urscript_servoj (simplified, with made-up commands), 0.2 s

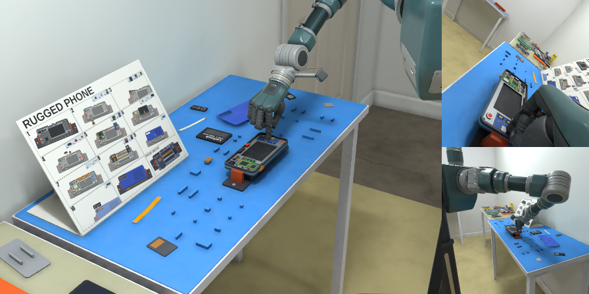R joints 79 74 -117 123 77 -10 -13, 402 -136 49, 13 21 -97, 50 83 25, 0, tips 21 44 80, 18 43 123, 6 44 74, -10 40 66, -22 39 60. Torso joints 701. Base. Camera 423 1212 799, 7 -86 -50, -100 -6 -3
servoj([1.3779, 1.2922, -2.0339, 2.1389, 1.3379, -0.1825, -0.2354])
rq_move(255)
set_thumb([0.021, 0.044, 0.080])
set_index([0.018, 0.043, 0.123])
set_middle([0.006, 0.044, 0.074])
set_ring([-0.010, 0.040, 0.066])
set_little([-0.022, 0.039, 0.060])
set_torso([0.701])
set_base([0.000, 0.000, 0.0000])

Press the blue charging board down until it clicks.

servoj([1.3326, 1.2663, -2.0447, 2.1006, 1.2947, -0.1590, -0.2157])
set_thumb([0.022, 0.044, 0.081])
set_index([0.017, 0.048, 0.125])
set_little([-0.022, 0.038, 0.060])
set_torso([0.700])
set_base([0.000, 0.000, 0.0001])
